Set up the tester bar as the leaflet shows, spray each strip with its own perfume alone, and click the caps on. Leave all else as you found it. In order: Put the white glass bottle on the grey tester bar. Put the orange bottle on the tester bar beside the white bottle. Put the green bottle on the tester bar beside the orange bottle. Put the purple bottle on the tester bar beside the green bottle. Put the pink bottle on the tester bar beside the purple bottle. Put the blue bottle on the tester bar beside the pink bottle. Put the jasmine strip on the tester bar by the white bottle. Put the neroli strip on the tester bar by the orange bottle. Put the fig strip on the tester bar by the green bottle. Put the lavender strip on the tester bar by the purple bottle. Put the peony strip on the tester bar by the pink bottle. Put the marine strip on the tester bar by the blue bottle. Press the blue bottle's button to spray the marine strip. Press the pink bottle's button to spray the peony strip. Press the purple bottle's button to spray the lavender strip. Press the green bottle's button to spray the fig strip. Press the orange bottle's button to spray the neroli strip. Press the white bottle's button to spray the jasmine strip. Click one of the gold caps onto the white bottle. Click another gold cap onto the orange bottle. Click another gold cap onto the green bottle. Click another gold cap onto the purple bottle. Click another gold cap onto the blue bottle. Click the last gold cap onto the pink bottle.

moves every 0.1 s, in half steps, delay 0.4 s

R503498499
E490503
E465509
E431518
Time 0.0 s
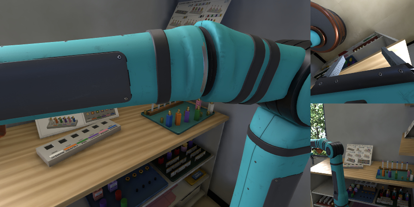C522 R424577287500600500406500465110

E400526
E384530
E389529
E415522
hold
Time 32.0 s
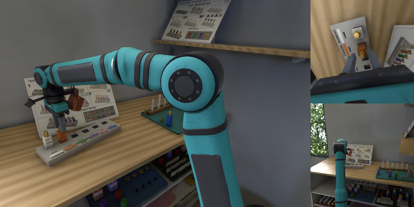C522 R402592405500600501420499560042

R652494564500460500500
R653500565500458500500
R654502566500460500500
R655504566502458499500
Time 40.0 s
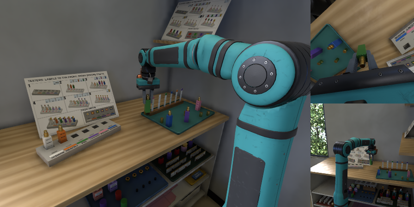C522 R491582450501600501405501467026

R346502434500554502500
R347502434500554502500
R348500435500554502500
R345500437498554502500
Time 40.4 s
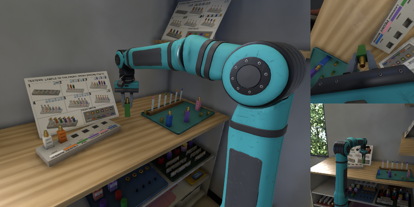C522 R466584439501600501400501498026

R346498437498554500500
R353504439498552501500
R366510444500546500500
R398520458501536502500
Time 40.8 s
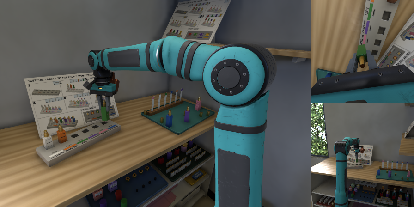C522 R441584428501600501404500528026

R430528472499524503500
R464522486499514503500
hold
hold
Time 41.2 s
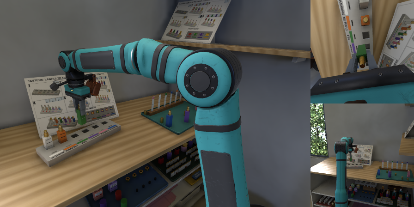C522 R417586418501600500416501554026

hold
hold
hold
hold
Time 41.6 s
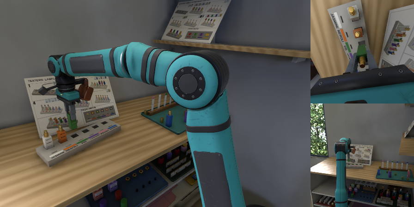C522 R410589416500600500420500561026

R506496501
hold
hold
R504496499
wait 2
R502508499
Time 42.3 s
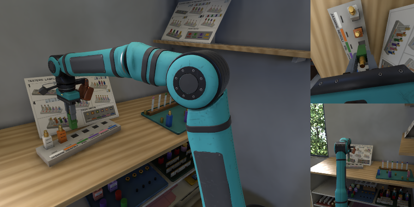C522 R410589416500600500420500561026

R500520497
R500540497
R502550499
R503550498
R504544499
R503536498
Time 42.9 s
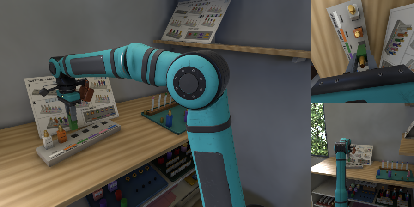C522 R410592416500600500420500561026

R502532499
R502528499
R502522499
hold
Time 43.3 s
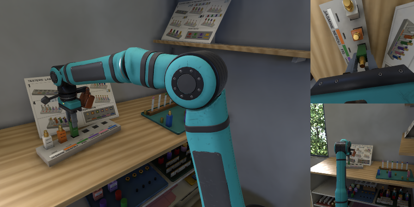C522 R410600416500600500420500561026

hold
hold
R503498500500500500513
hold
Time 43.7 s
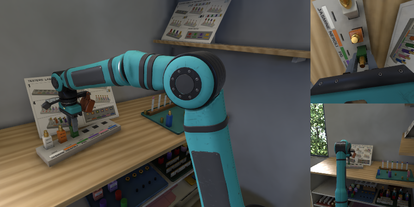C522 R410605416500600500420500561026

hold
hold
R502494499
R502480499
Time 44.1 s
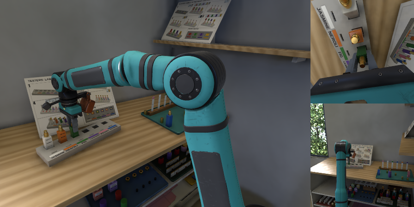C522 R410606416500600500420500561036

R502458499
R503420498
R507386500500500500503
R532370509500498500500
R563378523500496500500
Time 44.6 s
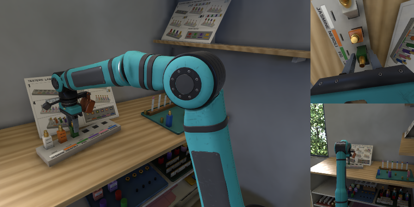C522 R410605416500600500421500561039

R603416540498492501500
R631456552498490501500
R646486557500490500500
R652500559500490500500
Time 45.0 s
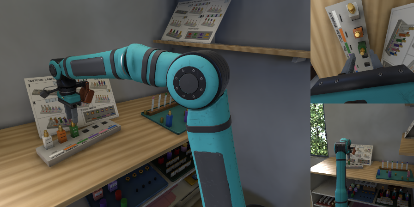C522 R412587416500600500420500560042

R654504559502488499500
R655504560502488499500
R655504560502488499500
R654504560502490499500
